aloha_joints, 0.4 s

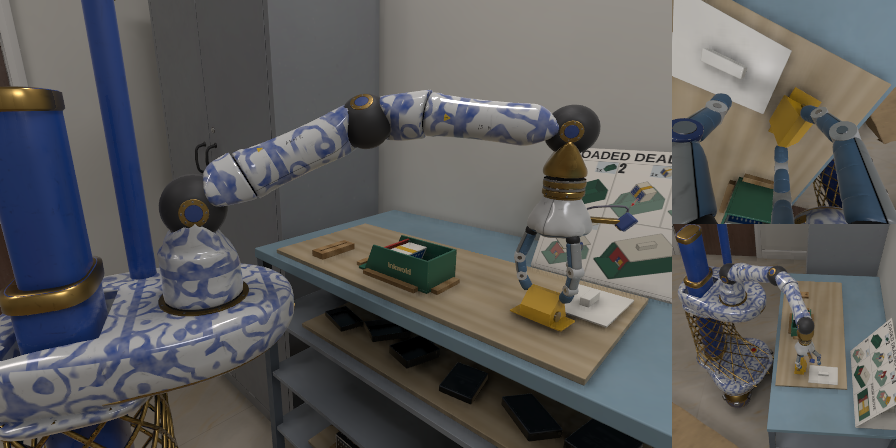R joints 1 63 -60 55 51 83 117, 616 -249 78, 1 0 -100, -96 -28 -1, 78, tips 0 -72 147, 31 13 153, -32 14 153. Torso joints 510. Base. Camera 77 -727 370, 30 91 -28, 95 -32 -2
[0.013, 1.107, -1.039, 0.965, 0.898, 1.448, 2.047, 0.55, 0.000, -0.072, 0.147, 0.031, 0.013, 0.153, -0.032, 0.014, 0.153, 0.510, 0.000, 0.000, 0.000]

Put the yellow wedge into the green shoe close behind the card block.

[0.036, 1.026, -1.031, 0.877, 0.835, 1.555, 1.938, 0.44, 0.000, -0.072, 0.147, 0.014, 0.010, 0.149, -0.016, 0.011, 0.149, 0.510, 0.000, 0.000, 0.000]
